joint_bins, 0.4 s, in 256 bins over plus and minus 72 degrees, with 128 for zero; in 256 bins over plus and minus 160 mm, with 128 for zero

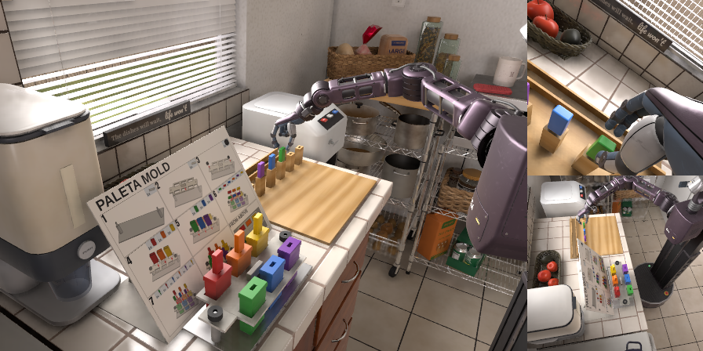R joints 106 63 -121 76 91 -38 33, 590 -396 125, 4 18 -98, 97 -25 0, 26, tips 13 20 104, 20 58 106, 5 58 105, -8 34 55, -18 32 50. Torso joints 729. Base. Camera 353 724 643, 22 -85 -48, -96 -27 3

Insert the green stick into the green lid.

124 127 128 127 128 131 128 82 128 128 128 128 128 128 128 128 128 128 128 128 128 128 128 128 128 128 128
